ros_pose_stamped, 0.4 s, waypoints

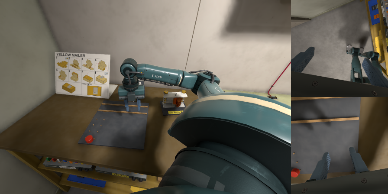R 414 -336 116, -1 0 -100, -69 -73 1, 45. L 402 420 359, 0 0 -100, 0 -100 0, 110. Base. Head -48 37. Camera 87 -65 501, 53 -59 -60, -74 -67 0
right_pose: {position: {x: 0.4139, y: -0.3363, z: 0.1164}, orientation: {x: 0.929, y: -0.371, z: -0.003, w: 0.003}}
right_gripper: {position: 0.0448}
left_pose: {position: {x: 0.4023, y: 0.4204, z: 0.3588}, orientation: {x: -1.000, y: 0.000, z: 0.000, w: 0.000}}
left_gripper: {position: 0.1100}
base: {forward: 0.0000, left: 0.0000, turn_left: 0.000}
head: {pan: -0.838, tilt: 0.645}

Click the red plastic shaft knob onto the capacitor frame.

right_pose: {position: {x: 0.4429, y: -0.2556, z: 0.1047}, orientation: {x: 0.994, y: -0.114, z: -0.001, w: 0.001}}
left_pose: {position: {x: 0.4024, y: 0.4205, z: 0.3586}, orientation: {x: -1.000, y: 0.000, z: 0.000, w: 0.000}}
base: {forward: -0.0001, left: 0.0000, turn_left: 0.000}
